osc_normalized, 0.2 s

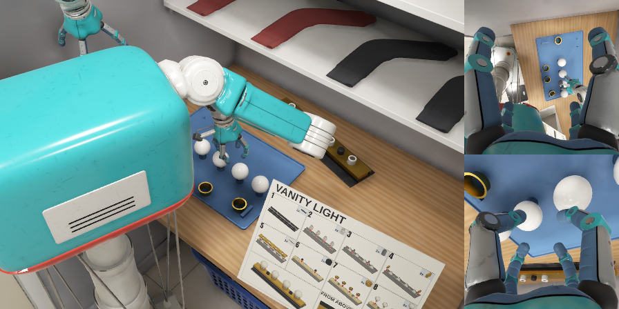R 130 -443 109, -13 -15 -98, 56 -82 5, 53, tips 0 -33 123, 33 0 123, 0 33 123, -33 0 123. L 272 -141 510, 32 -19 -93, 78 -50 37, 126, tips 0 73 123, 73 0 123, 0 -73 123, -73 0 123. Base. Camera -698 70 1157, 58 -36 -73, -51 -86 2

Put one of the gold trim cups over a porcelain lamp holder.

[-0.136, 0.072, -0.006, 0.065, 0.030, 0.211, 0.15, 0.000, 0.000, 0.000, 0.000, 0.000, 0.000, 0.000, 0.000, 0.000, 0.000, 0.000, 0.000, 0.000, 0.000, 0.000, 0.000, 0.000, 0.000, -1.00, 0.000, 0.000, 0.000, 0.000, 0.000, 0.000, 0.000, 0.000, 0.000, 0.000, 0.000, 0.000, 0.000, 0.000, 0.000]
